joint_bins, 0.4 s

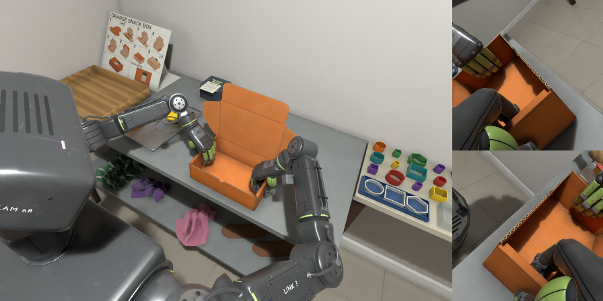R joints 61 30 -48 75 84 -96 -62, 515 -168 872, -1 -17 -99, -15 97 -16, 3, tips 19 41 122, 20 60 124, 4 58 123, -12 56 120, -27 60 109. L joints 64 28 -58 73 97 -81 -62, 519 88 875, 1 -4 -100, 16 99 -3, 3, tips 16 -41 122, 18 -60 125, 4 -59 123, -13 -56 120, -28 -58 109. Torso joints 380. Base. Camera -4 -278 1564, 63 32 -70, 50 -87 6

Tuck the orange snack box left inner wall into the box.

127 129 129 129 129 128 128 0 128 128 128 128 128 128 128 128 128 128 128 128 128 128 128 128 128 128 130 127 128 130 0 127 128 128 128 128 128 128 129 127 128 128 128 128 128 128 128 148 204 129
